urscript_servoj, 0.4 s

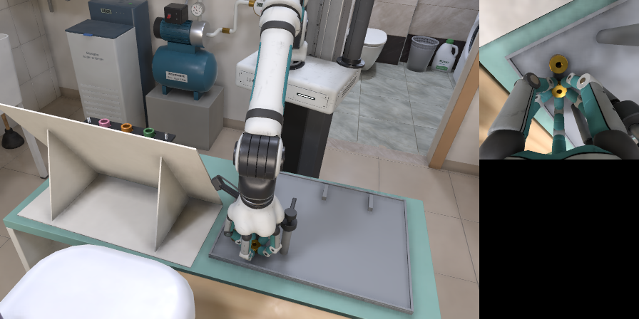R joints -21 52 71 1 64 -96, 645 232 25, -14 -3 -99, -44 90 3, 23, tips 0 -19 146, 18 -6 146, 11 16 146, -12 16 146, -19 -6 146. Torso joints 693. Base. Camera 1134 447 634, -71 -38 -60, -50 86 5
servoj([-0.3665, 0.9091, 1.2462, 0.0251, 1.1218, -1.6694])
rq_move(218)
set_thumb([0.000, -0.019, 0.146])
set_index([0.018, -0.006, 0.146])
set_middle([0.011, 0.016, 0.146])
set_ring([-0.012, 0.016, 0.146])
set_little([-0.019, -0.006, 0.146])
set_torso([0.693])
set_base([0.000, 0.000, 0.0000])

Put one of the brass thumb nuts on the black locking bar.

servoj([-0.3675, 0.8738, 1.2438, 0.0247, 1.1590, -1.6674])
rq_move(244)
set_thumb([0.000, -0.014, 0.143])
set_index([0.009, -0.003, 0.141])
set_middle([0.006, 0.009, 0.141])
set_ring([-0.006, 0.009, 0.141])
set_little([-0.010, -0.003, 0.142])
